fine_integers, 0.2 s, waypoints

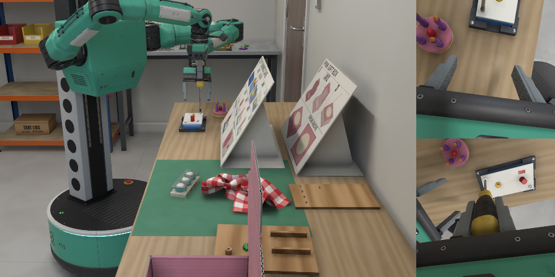R 529 56 185, 0 0 -100, 54 -84 1, 29. L 452 126 68, 29 -40 -87, -81 -59 0, 85. Base. Camera 1686 -1381 582, -58 74 -34, 79 61 -1
52867,5592,18455,30107,8776,23,2878,45187,12583,6835,25221,-12746,6708,8451,0,0,0

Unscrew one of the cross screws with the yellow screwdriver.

52828,5677,18117,27192,15554,-37,87,45198,12561,6850,25220,-12748,6709,8451,-1,-3,-1
